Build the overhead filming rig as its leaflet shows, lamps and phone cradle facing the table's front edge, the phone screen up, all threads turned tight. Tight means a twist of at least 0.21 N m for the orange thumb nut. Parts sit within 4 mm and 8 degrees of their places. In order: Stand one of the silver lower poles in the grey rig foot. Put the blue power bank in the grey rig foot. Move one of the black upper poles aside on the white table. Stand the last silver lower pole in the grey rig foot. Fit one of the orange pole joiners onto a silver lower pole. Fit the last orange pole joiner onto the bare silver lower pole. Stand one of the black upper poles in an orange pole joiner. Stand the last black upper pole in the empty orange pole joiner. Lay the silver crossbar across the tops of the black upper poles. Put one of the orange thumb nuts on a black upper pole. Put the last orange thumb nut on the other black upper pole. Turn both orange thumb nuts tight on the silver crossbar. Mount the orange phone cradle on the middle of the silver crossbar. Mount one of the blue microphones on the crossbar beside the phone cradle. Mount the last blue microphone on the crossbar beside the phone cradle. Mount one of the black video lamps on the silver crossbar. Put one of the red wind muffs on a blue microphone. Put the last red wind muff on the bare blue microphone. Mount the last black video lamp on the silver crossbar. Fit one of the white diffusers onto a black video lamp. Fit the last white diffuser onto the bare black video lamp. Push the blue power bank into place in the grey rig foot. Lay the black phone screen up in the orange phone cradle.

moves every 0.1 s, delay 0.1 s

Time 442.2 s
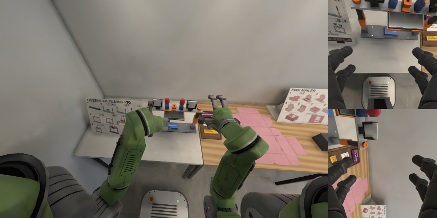C550 R557607338506550586500413550100t519442646i518558647m482557647r482442647e551643248 L487624333511581557599491493100t519558647i518442646m482442647r482558646e451625247

L461479513517497501500
L461479513518497501500
L461479513517497501500
L466481511515497500500
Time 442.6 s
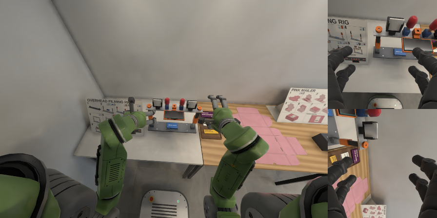C550 R557607338506550586500413550100t519442646i518558647m482557647r482442647e551643248 L470614339508564577600493495100t519558647i518442646m482442647r482558646e450632242

L473485509512498500500
L482489506508498501500
L488493503505499501500
hold
